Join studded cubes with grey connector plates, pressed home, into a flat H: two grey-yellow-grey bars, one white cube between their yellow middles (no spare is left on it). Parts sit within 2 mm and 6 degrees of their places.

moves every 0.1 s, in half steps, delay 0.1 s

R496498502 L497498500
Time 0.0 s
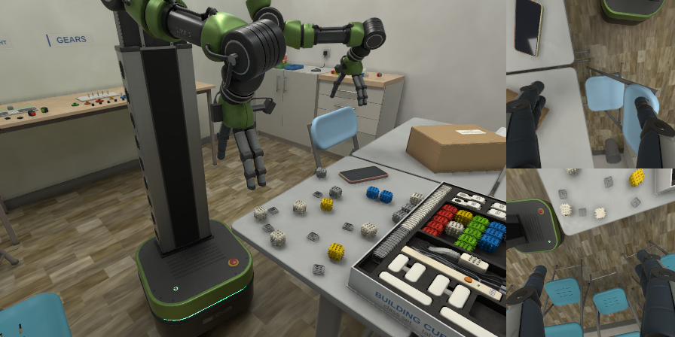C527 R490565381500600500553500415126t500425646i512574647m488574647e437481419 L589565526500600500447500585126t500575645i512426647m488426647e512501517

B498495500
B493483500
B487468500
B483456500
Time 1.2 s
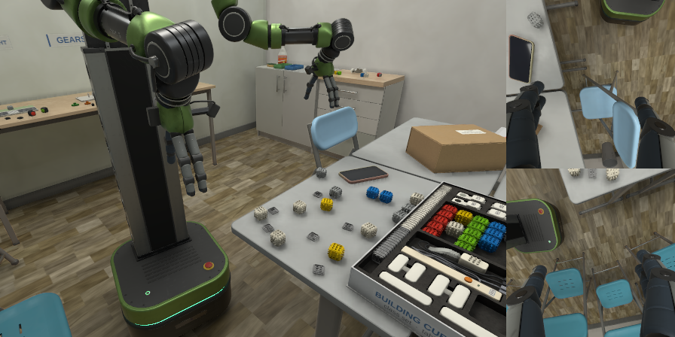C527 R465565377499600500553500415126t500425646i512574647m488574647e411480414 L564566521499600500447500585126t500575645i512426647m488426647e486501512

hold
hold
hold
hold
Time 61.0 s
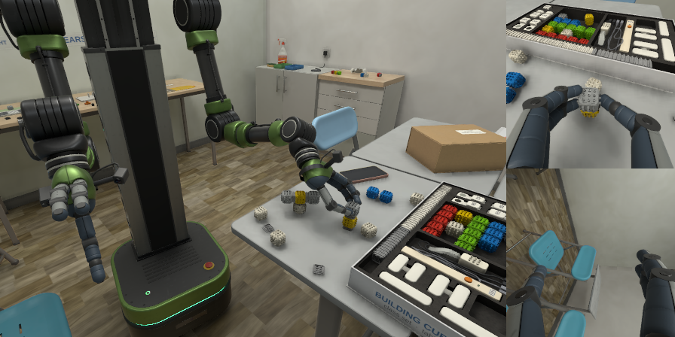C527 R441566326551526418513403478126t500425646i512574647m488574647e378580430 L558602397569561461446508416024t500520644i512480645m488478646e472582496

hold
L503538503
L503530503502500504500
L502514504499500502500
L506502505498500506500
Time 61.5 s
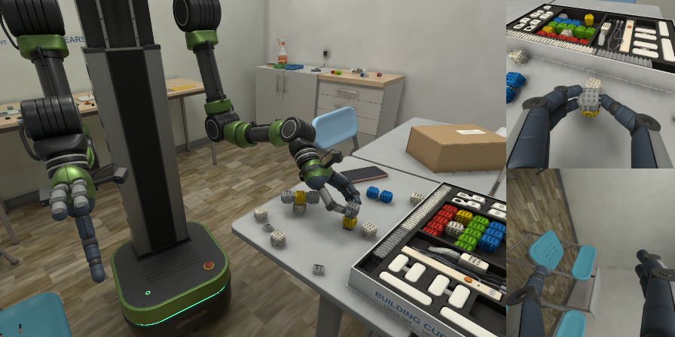C527 R441566325551526418513403478126t500425646i512574647m488574647e378580430 L558602398569561461446508416024t500520644i512480645m488478646e472582497

L514500505494500519500
L519498506493500529500
L519500506494500532500
L513500506495500524500
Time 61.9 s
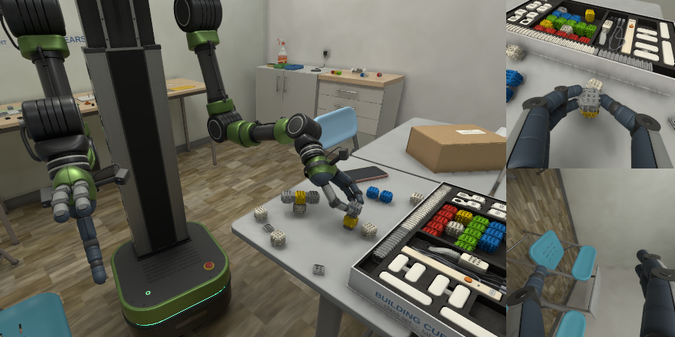C527 R442566325551526418514403478126t500425646i512574647m488574647e378580430 L560601398562567459446499416024t500520644i512480646m488477646e475581495

L507498504
L502494501
L494488500500500497500
L497474495500500494500
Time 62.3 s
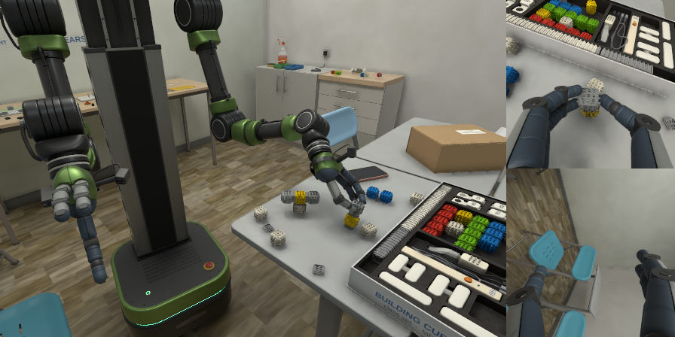C527 R442566325551526418514403478126t500425646i512574647m488574647e378580430 L561601398558570458446494416024t500520644i512480646m488477647e477581494

L505456486501500493500
L517446478
L524450473501500496500
L523464477
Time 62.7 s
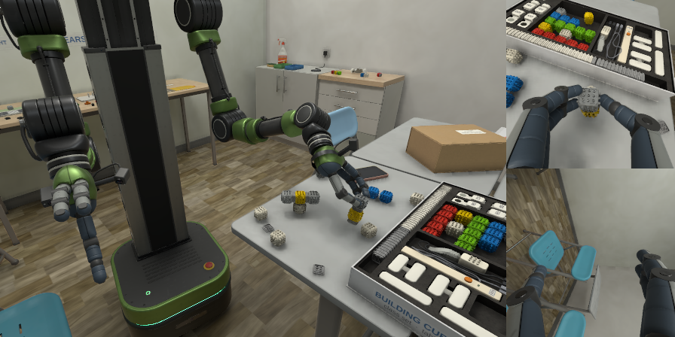C527 R442566325551526418514403478126t500425646i512574647m488574647e378580430 L563593395560568459446497416024t500520644i512480646m488477647e479579491

L513480485
hold
hold
hold
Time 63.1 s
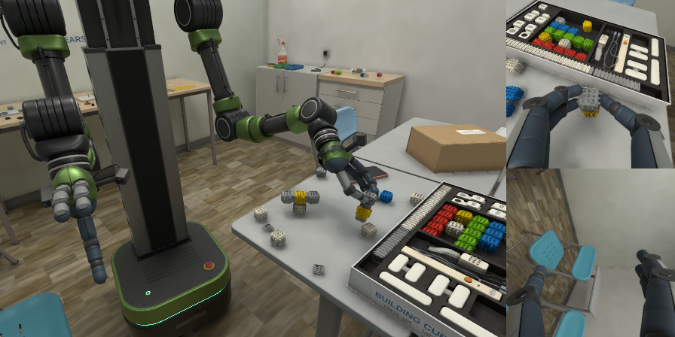C527 R442566325551526418514403478126t500425646i512574647m488574647e378580430 L565591393561568459446497416024t500520644i512480646m488477647e481578489

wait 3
L492508506502500494500
L482518511503498487500m500527489
L471532518507498480500
L463538521508498475500
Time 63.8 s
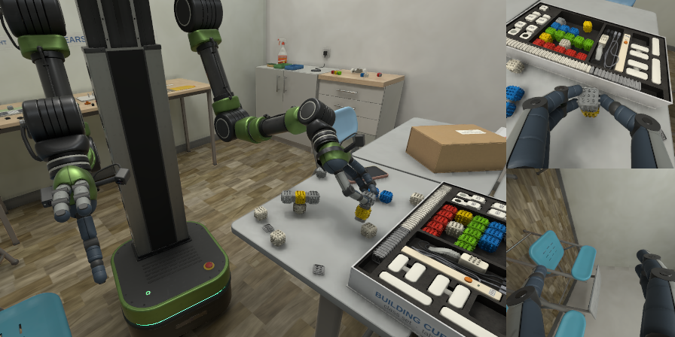C527 R442566325551526418514403478126t500425646i512574647m488574647e378580430 L564593394564566460447501415024t500520644i512480646m488477647e478579491

L463536521508498475500
L470532519506498478500
L481528513503498487500
L491524508
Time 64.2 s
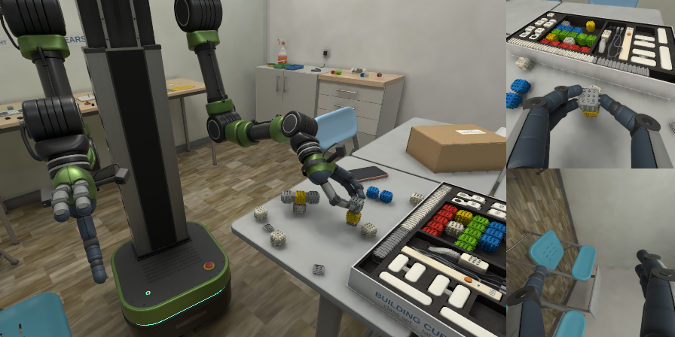C527 R442566325551526418514403478126t500425646i512574647m488574647e378580430 L559599397572559464448511415024t500520644i512480646m488477647e471582496

L496520502
L499516502
L499514502
L499516502
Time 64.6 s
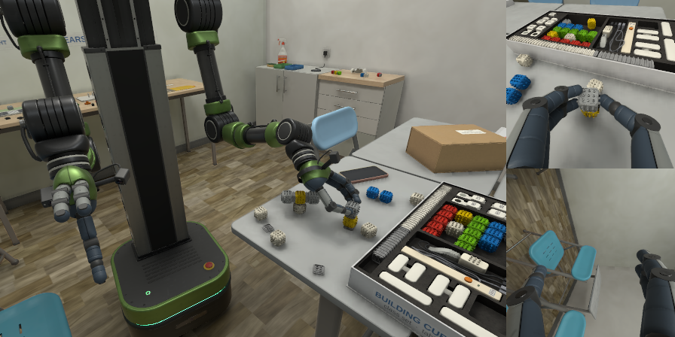C527 R442566325551526418514403478126t500425646i512574647m488574647e378580430 L558602397573558464449512415024t500520644i512480646m488477647e470582497

L500522500
L500524500
L500524500
hold
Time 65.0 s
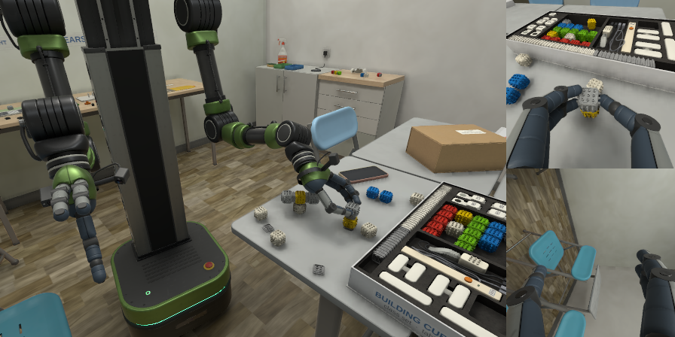C527 R442566326551526418513403478126t500425646i512574647m488574647e378580430 L558603397574557464449512415024t500519643i512479646m488477647e470582497

hold
L500524503
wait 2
L500504503
L499484507
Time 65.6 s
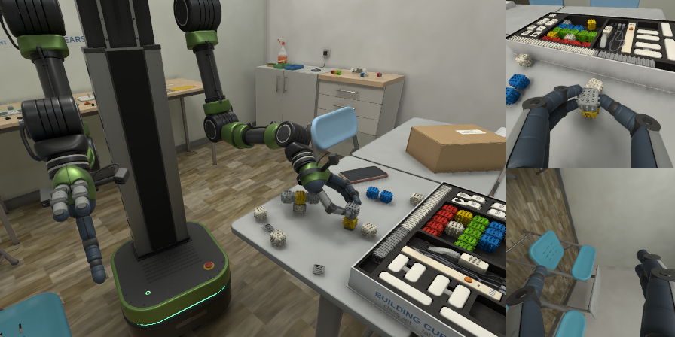C527 R442566325551526418513403478126t500425646i512574647m488574647e378580430 L558603397574557464449513415024t500519643i512479646m488477647e470582497

L501464530500498506500
L504448559499494504500
L507442596498490506500
L507452623496488507500
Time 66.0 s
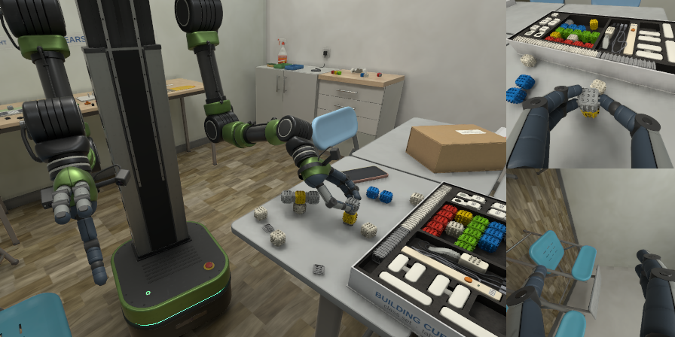C527 R442567325551526418514404478126t500425646i512574647m488574647e378580430 L558598402573559465450512414024t500519643i512480646m488477647e469583500

L511464637496486510500
L511472642496486510500
L514478642496484510500
L513482644496484510500
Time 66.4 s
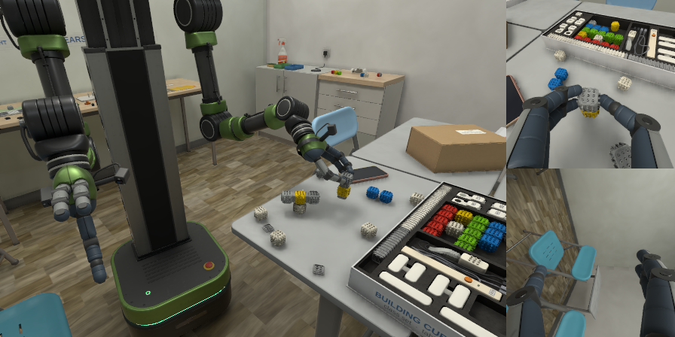C527 R442566325551526418514403478126t500425646i512574647m488574647e378580430 L560592425572562469456507410024t500519643i512480646m488477647e462585509

L511488645496484510500
L511492642496486510500
L510500625498488509500
L510506601498490506500
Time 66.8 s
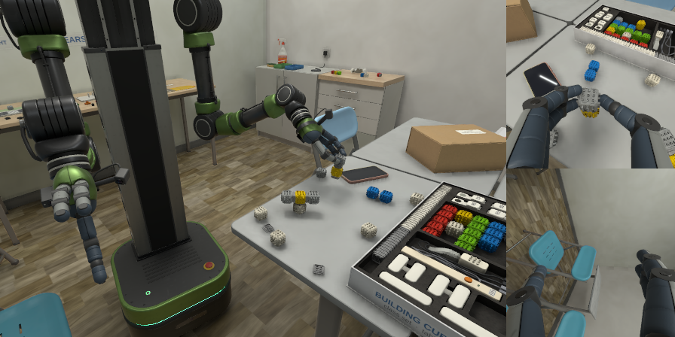C527 R442566325551526418514403478126t500425646i512574647m488574647e378580430 L562590449571565474463502407024t500519643i512480646m488477647e455585514

L504508565499492504500
hold
hold
hold
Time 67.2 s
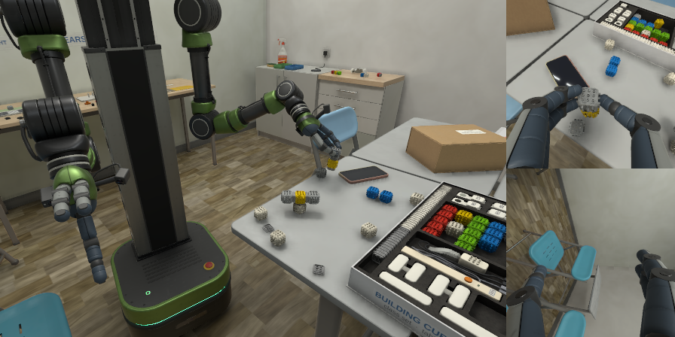C527 R442566325551526418514403478126t500425646i512574647m488574647e378580430 L562591459570567476467500406024t500519643i512480646m488477647e453585515

hold
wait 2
L489500519
L478500537502500501500
L472502550
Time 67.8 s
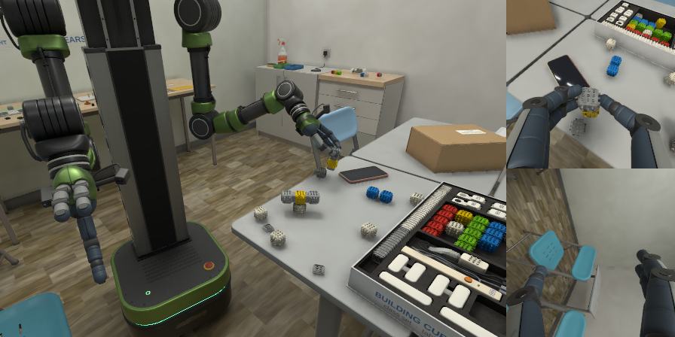C527 R442566325551526418514403478126t500425646i512574647m488574647e378580430 L562591460570567476467500406024t500519643i512480646m488477647e451585516

L474502549
L482510532502500501500
L490514518
L496516505
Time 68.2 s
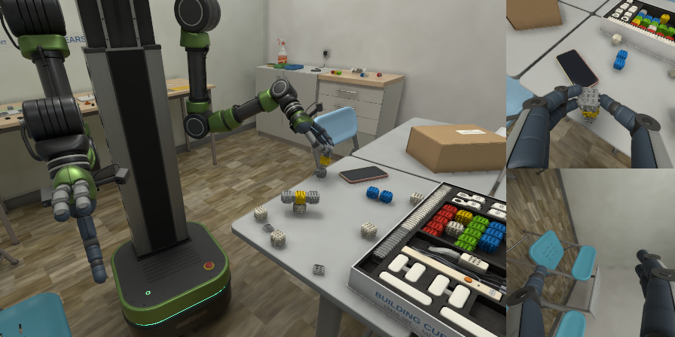C527 R442566325551526418514403478126t500425646i512574647m488574647e378580430 L558592467570568476467501406024t500519643i512480646m488477647e446585517

hold
L498504499
L497500497
L494500498
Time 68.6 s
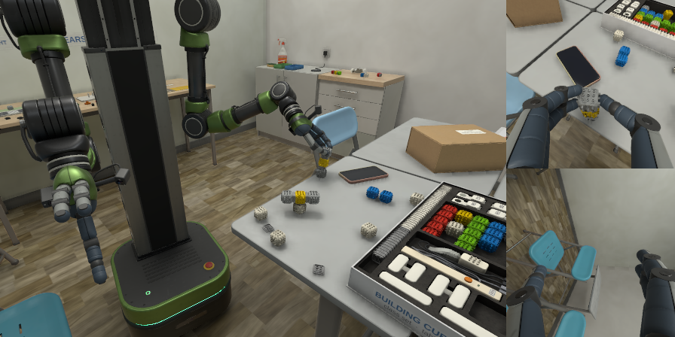C527 R442566325551526418514403478126t500425646i512574647m488574647e378580430 L558594467569568477467501406024t500519643i512480646m488477647e446585517

L492500501501500498500
L487500499504500493500
L486502498506500484500
L481504494510500477500
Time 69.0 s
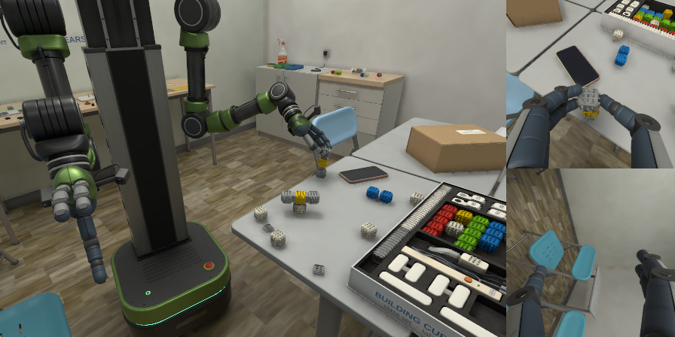C527 R442566325551526418514403478126t500425646i512574647m488574647e378580430 L556594467571567478467503406024t500519643i512480646m488477647e443584518

L480508496511500472500
L483516496
L491524498505500488500
hold
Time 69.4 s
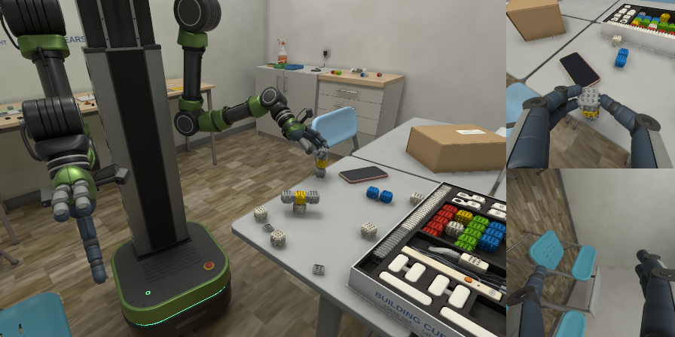C527 R442566325551526418514403478126t500425646i512574647m488574647e378580430 L554594466579558481468513406024t500519643i512479646m488477647e437583521

L499520502
L499518502
hold
hold
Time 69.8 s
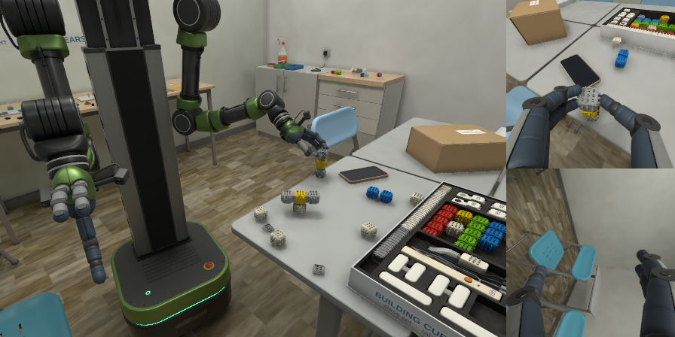C527 R442566325551526418513403478126t500425646i512574647m488574647e378580430 L554595466581556481469514406024t500519643i512479646m488477647e436583521

L502524501
L502528501
L502530501
hold
hold
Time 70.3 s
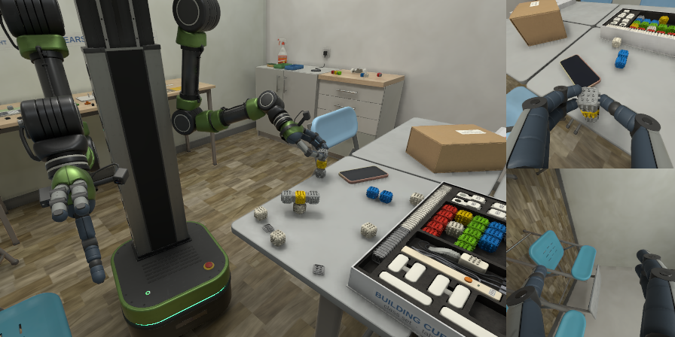C527 R441566325551526418513403478126t500425646i512574647m488574647e378580430 L554595466581555481469514406024t500519643i512479646m488477647e436583521

hold
L499506502
L499486502501500508500
L498474496500498516500
L502466489502494523500
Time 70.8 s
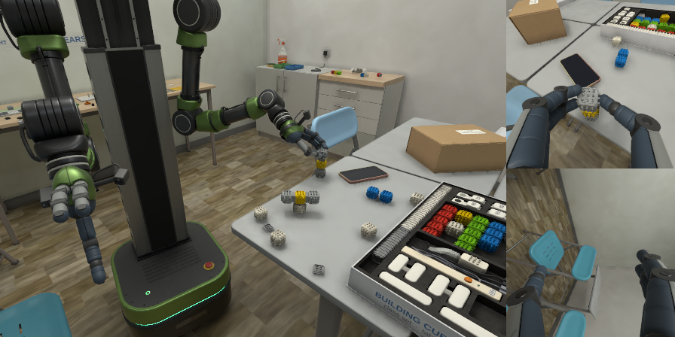C527 R442567325551526418514403478126t500425646i512574647m488574647e378580430 L554594466579559482469513406024t500519643i512479646m488477647e437583521

L499470483504490532500
L499482480504488541500
L500494479504488544500
L501500477503488545500
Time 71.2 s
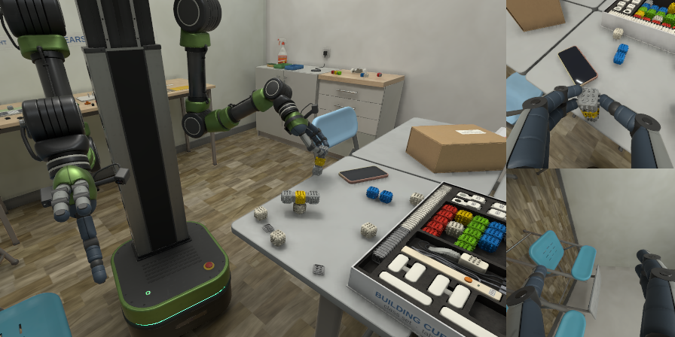C527 R442566325551526418514403478126t500425646i512574647m488574647e378580430 L554591463566574487472508404024t500519643i512479646m488477647e450585517

L501504477504486544500
L501506477506486545500
L500506476506486545500
L503508476505488546500
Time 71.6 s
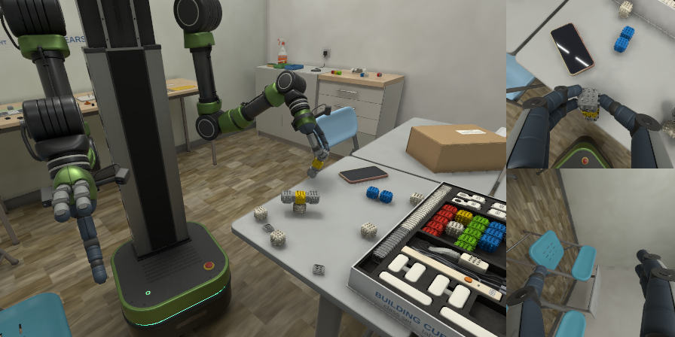C527 R442566325551526418514403478126t500425646i512574647m488574647e378580430 L554593459546589494478504403024t500519643i512479646m488477647e463585511

L503510476503488545500
L503512476503488545500
L501512477504486544500
L501514477506486545500
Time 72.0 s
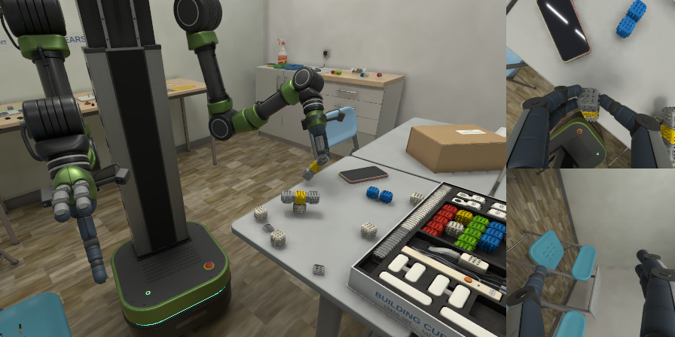C527 R442566325551526418514403478126t500425646i512574647m488574647e378580430 L554595455522598498484501401024t500519643i512479646m488477647e476583505

L501516477506486545500
L501516477504488544500
L501518477504488544500
L501518477504488544500
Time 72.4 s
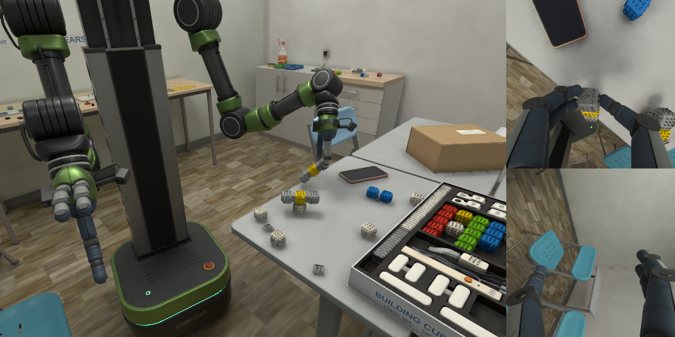C527 R442566325551526418514403478126t500425646i512574647m488574647e378580430 L554598451496600501492501400024t500519643i512479646m488477647e486579500

L501522477503486545500
L501522477503486545500
L501524477504486544500
L501526477504488544500
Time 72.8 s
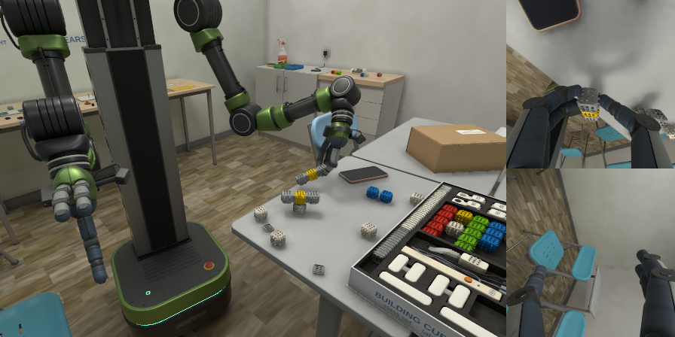C527 R442566325551526418514403478126t500425646i512574647m488574647e378580430 L554602447470595502499502400024t500519643i512479646m488477647e495575497

L501530477504488544500
L501534477504488544500
L500538482504488538500
L499540486503490530500
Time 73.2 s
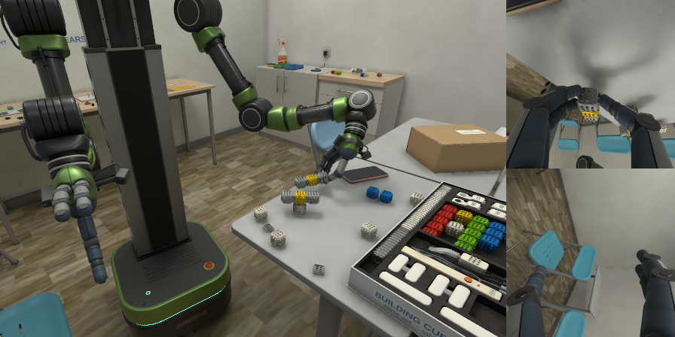C527 R442566325551526418514403478126t500425646i512574647m488574647e378580430 L554607443447585502505505400024t500519643i512479646m488477647e503569494

L499534492501494517500
L498524496
L498516499
L497508500
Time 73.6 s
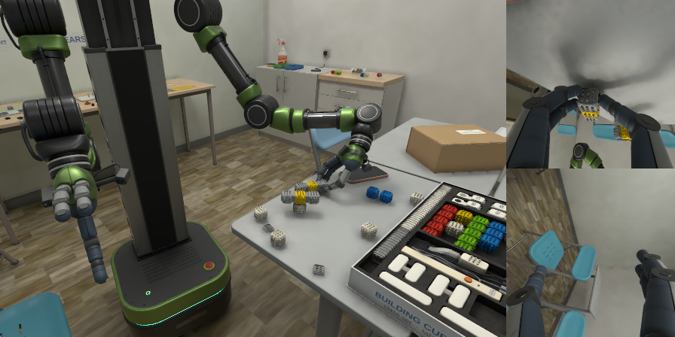C527 R442566325551526418514403478126t500425646i512574647m488574647e378580430 L554612442440580500507506400024t500519643i512479646m488477647e506568493

L497504500500500500500
hold
hold
L499498502
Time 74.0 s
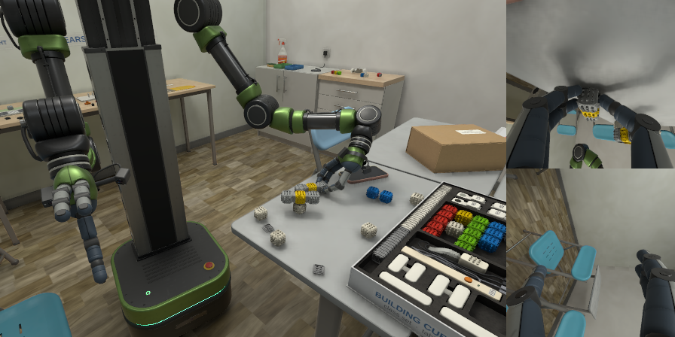C527 R442566325551526418514403478126t500425646i512574647m488574647e378580430 L553613442440580500507506400024t500519643i512479646m488477647e506568493

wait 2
Lt500485494i500513496m500515495
Lt500501500i500501500m500501500
Lt500501500i500499500m500499500
Lt500502500i500497500m500497500
Lt500502500i500496500m500496500
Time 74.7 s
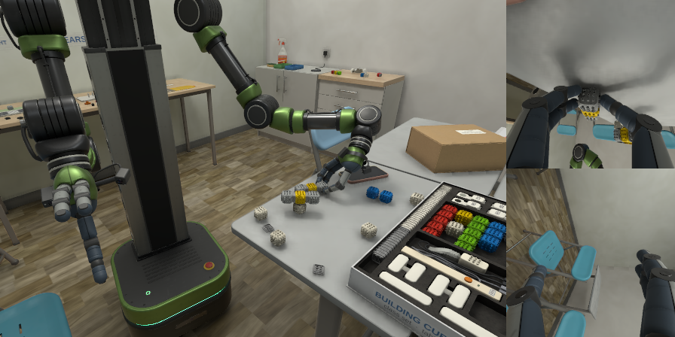C527 R442566325551526418514403478126t500425646i512574647m488574647e378580430 L554613442440580500507506400028t500522644i512478646m488475647e506568493

Lt500507501i500492500m500493500
Lt500508501m500495499
Lt500507501
Lt500504501m500499500
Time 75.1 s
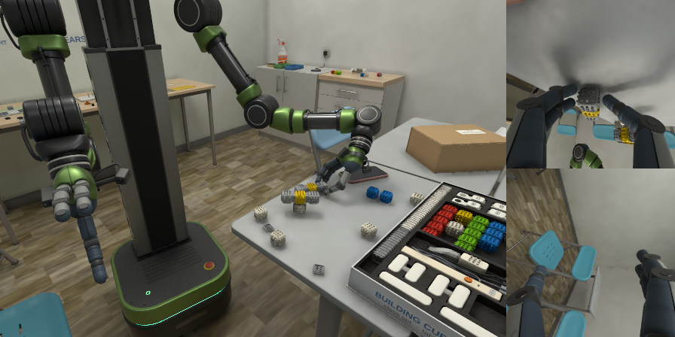C527 R442566325551526418514403478126t500425646i512574647m488574647e378580430 L554613442440580500507506400042t500529644i512471646m488469647e506568493

hold
hold
Lt500501500
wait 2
L494490500501500487500
L490482499503498476500
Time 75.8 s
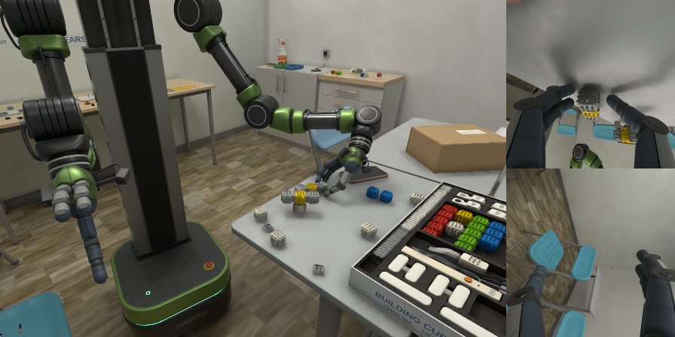C527 R442566325551526418514403478126t500425646i512574647m488574647e378580430 L554613442441581501507506400046t500532645i512469646m488468647e505568493

L483476498503498463500
L480476499504498459500
L477480499504498456500
L479482500504498453500
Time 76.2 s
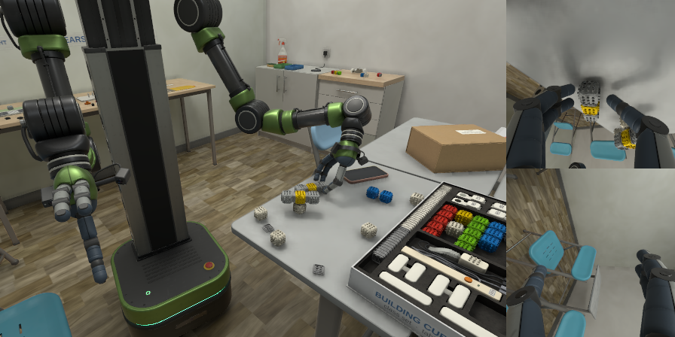C527 R442566325551526418514403478126t500425646i512574647m488574647e378580430 L552610441461592502510506401046t500532645i512469646m488468647e495574495

L479484500504498453500
L480484499504498453500
L480486499504498453500
L480488499504498453500
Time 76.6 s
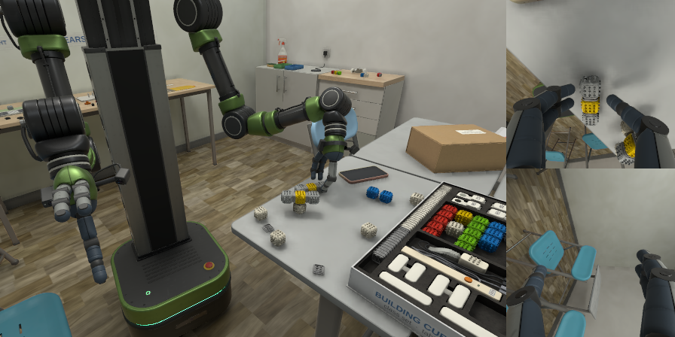C527 R442566325551526418514403478126t500425646i512574647m488574647e378580430 L549608441487599504513506401046t500532645i512469646m488468647e484579498

L479488500504498453500
L480488501504498453500
L479488500505498451500
L480490499505498451500
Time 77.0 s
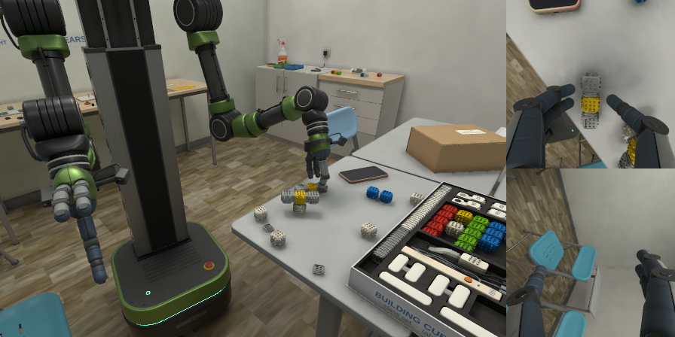C527 R442566325551526418514403478126t500425646i512574647m488574647e378580430 L547606441514599507516505401046t500532645i512469646m488468647e472583502

L480490499505498451500
L482492500504498453500
L482492500504498453500
L482492500504498453500
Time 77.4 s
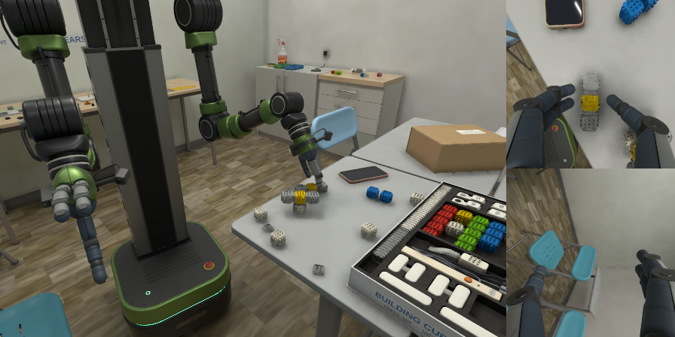C527 R442566325551526418514403478126t500425646i512574647m488574647e378580430 L544604440540591511518503402046t500532645i512469646m488468647e462585508

L482492500504496453500
L482492500504498453500
L482494500504498459500
L484494500503500466500
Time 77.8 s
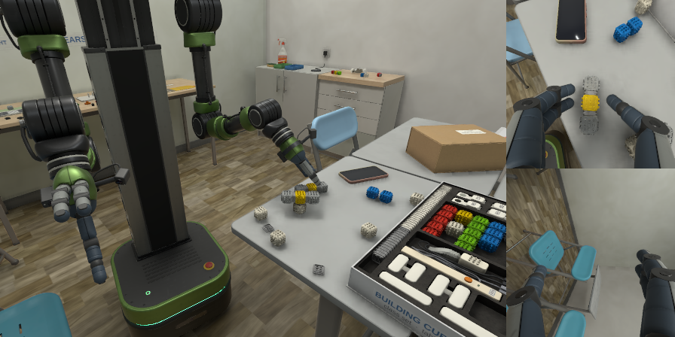C527 R442566325551526418514403478126t500425646i512574647m488574647e378580430 L542603440562577514520501402046t500532645i512469646m488468647e454585516

L490496499501500477500
hold
hold
hold
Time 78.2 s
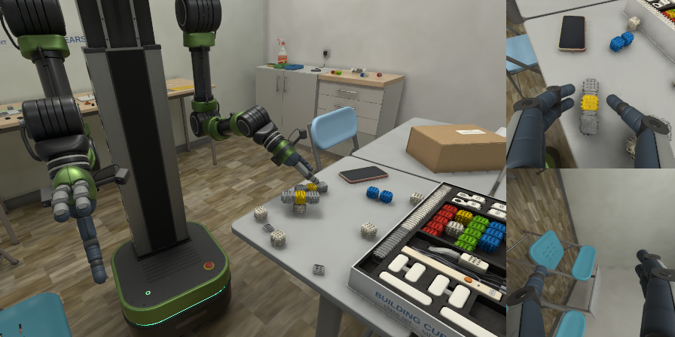C527 R442566325551526418514403478126t500425646i512574647m488574647e378580430 L541602440569571514520500402046t500532645i512469646m488468647e452585519

hold
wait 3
L499524502500498500500
L499548502500496500500
L499558502
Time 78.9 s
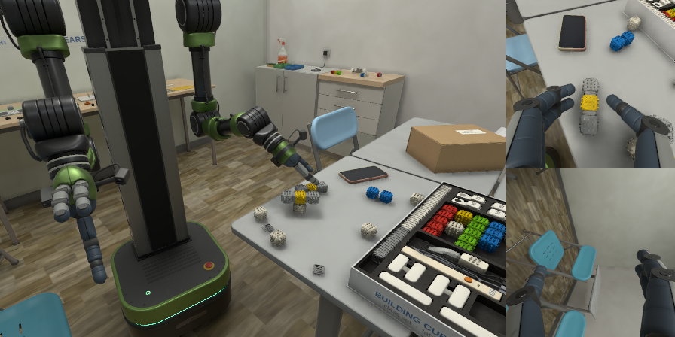C527 R442566325551526418514403478126t500425646i512574647m488574647e378580430 L541606440569571515521500402046t500532645i512469646m488468647e452585519

L499548502
L499528502
hold
hold
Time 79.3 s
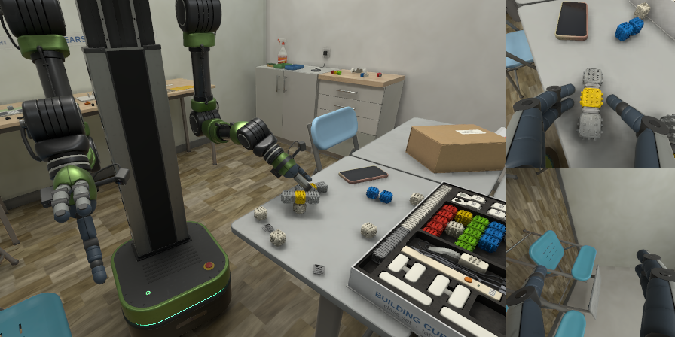C527 R442566325551526418514403478126t500425646i512574647m488574647e378580430 L541612440569571516522500402046t500532645i512469646m488468647e452585520

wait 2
Lt500492500i500508500m500509499
Lt500489500i500511500m500512499
Lt500489500i500511500m500512500
Lt500497500i500502500m500502500
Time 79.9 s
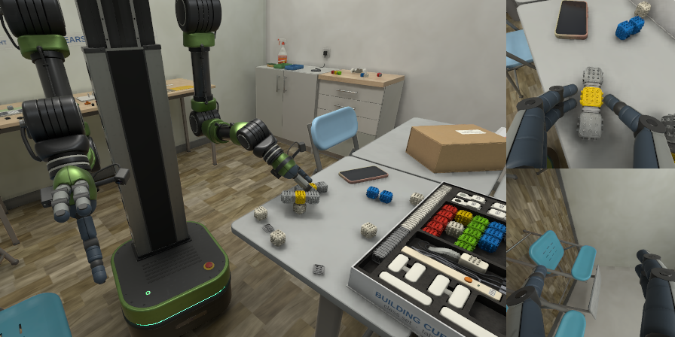C527 R442566325551526418514403478126t500425646i512574647m488574647e378580430 L541612440569571516522500402031t500524645i512477646m488476646e452585520

Lt500487495i500509497m500510497
Lt500475488i500518493m500519492
Lt500471485i500523491m500525490
Lt500473487i500522491
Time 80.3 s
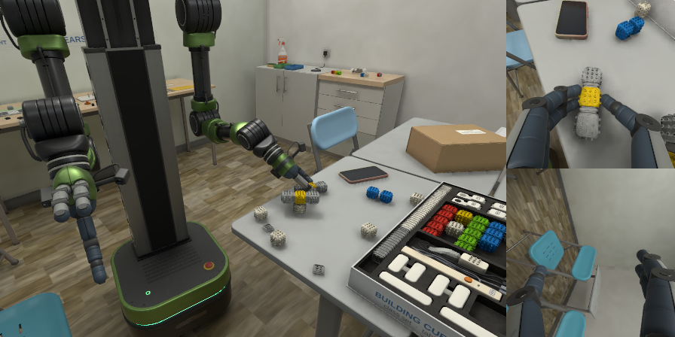C527 R442566325551526418514403478126t500425646i512574647m488574647e378580430 L541612440569571516522500402025t500520644i512479646m488477647e452585520

Lt500473488i500524491m500528489
hold
hold
L500492500
L498482499
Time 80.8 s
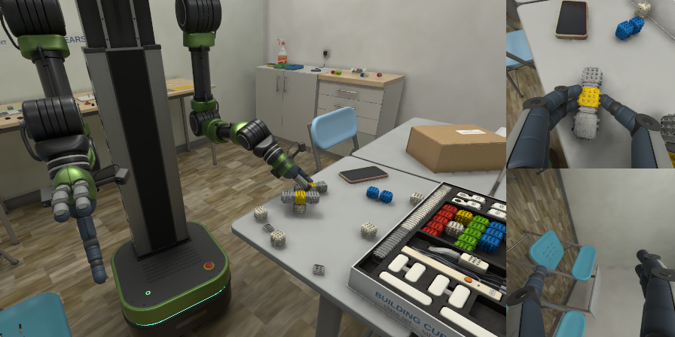C527 R442566325551526418514403478126t500425646i512574647m488574647e378580430 L541612440569571516522500402025t500520643i512480646m488477647e452585520

L497458492
L494434479499504502500
L490418454499510504500
L484416430499516504500
